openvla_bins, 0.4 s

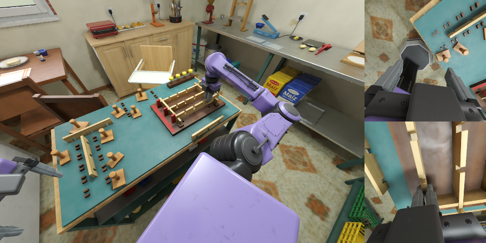R 146 -128 700, 0 62 78, -59 -63 51, 9. L -320 168 264, 0 62 78, 16 -77 61, 94. Base. Head -52 52. Camera 562, 0 -62 -78

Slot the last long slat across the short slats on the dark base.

128 133 134 128 128 128 1 128 128 128 128 128 128 255 128 128 128 128 128
